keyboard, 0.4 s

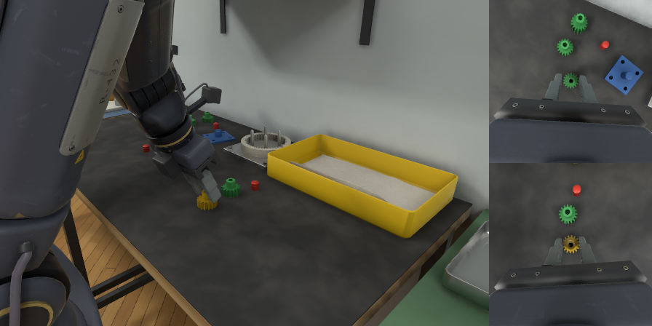R -69 294 536, 31 91 29, 70 -1 -71, 30. L -190 271 925, 23 91 36, 84 0 -54, 32. Base. Camera 1144, 0 41 91, 100 1 0

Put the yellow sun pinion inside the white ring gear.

R> x30
